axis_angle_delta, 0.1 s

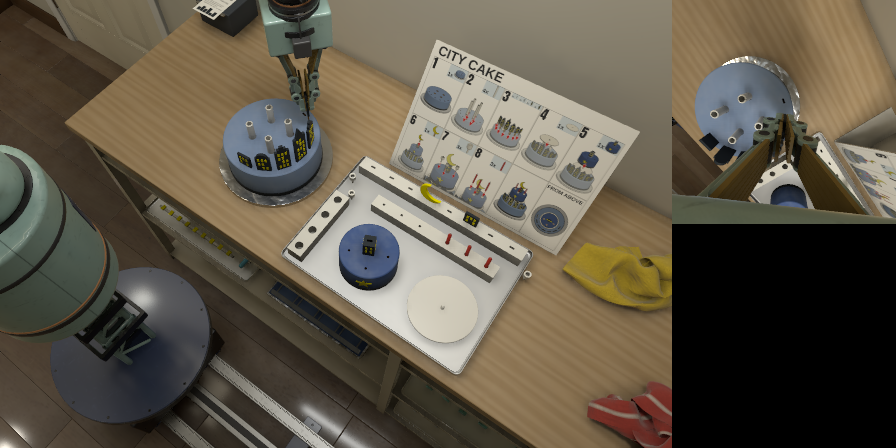R 595 -302 174, -1 -1 -100, 74 -67 0, 4. Base. Camera 18 -824 1044, 37 30 -88, 58 -81 -3

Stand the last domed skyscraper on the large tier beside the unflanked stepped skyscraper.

position: 0.0 0.1 -1.0; rotation: 0.92 -0.26 -0.28 0.7; gripper: 0.6
base: 0.0 0.0 0.0
